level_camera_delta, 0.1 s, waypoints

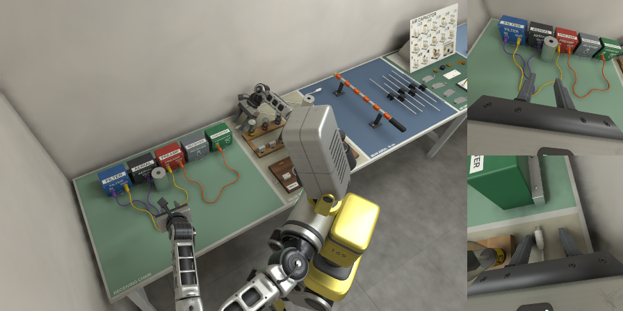R 33 1140 1093, -54 77 -34, -53 0 85, 53. L -220 982 531, -35 58 74, 91 0 42, 37. Base. Camera 1156, 1 79 61, 100 -1 0

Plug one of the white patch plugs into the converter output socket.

R500502500500500500452 L500500499 B500500500
